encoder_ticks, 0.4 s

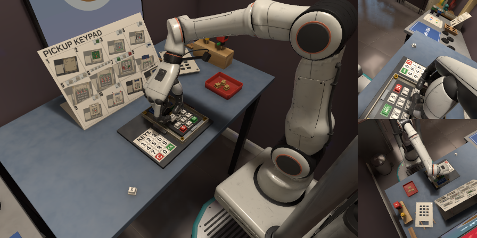R joints -9 6 109 6 92 -125, 436 177 915, -17 -10 -98, -16 98 -8, 3, tips 24 49 155, 25 83 157, 9 64 89, -14 61 80, -31 59 73. Torso joints 380. Base. Camera -52 531 1542, 54 -43 -73, -61 -79 1
1943,2121,3286,2119,3095,627,3,24,49,155,25,83,157,9,64,89,-14,61,80,-31,59,73,380,0,0,2048

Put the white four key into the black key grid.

1942,2137,3277,2107,3110,627,0,26,57,151,27,76,154,9,64,89,-14,61,79,-31,59,73,380,0,0,2048
